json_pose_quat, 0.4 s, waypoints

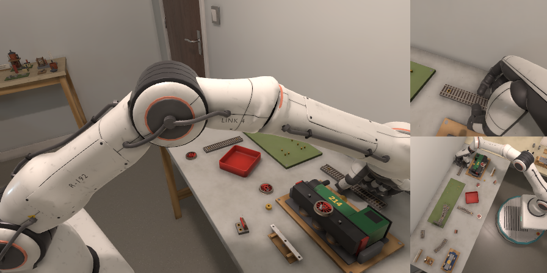R 743 -337 3, 5 43 -90, 94 -33 -11, 11, tips 24 42 155, 26 87 157, 9 63 90, -14 59 81, -31 59 73. Base. Camera 104 -468 541, 56 63 -54, 71 -70 -8
{"arm": {"position": [0.743, -0.337, 0.003], "rotation": [0.169, -0.803, -0.552, -0.145], "gripper": 0.011, "thumb": [0.024, 0.042, 0.155], "index": [0.026, 0.087, 0.157], "middle": [0.009, 0.063, 0.090], "ring": [-0.014, 0.059, 0.081], "little": [-0.031, 0.059, 0.073]}, "base": [0.000, 0.000, 0.000]}

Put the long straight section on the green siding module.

{"arm": {"position": [0.750, -0.292, 0.040], "rotation": [0.169, -0.803, -0.553, -0.146], "gripper": 0.000, "thumb": [0.026, 0.059, 0.148], "index": [0.028, 0.072, 0.150], "middle": [0.009, 0.064, 0.089], "ring": [-0.015, 0.061, 0.080], "little": [-0.030, 0.059, 0.073]}}
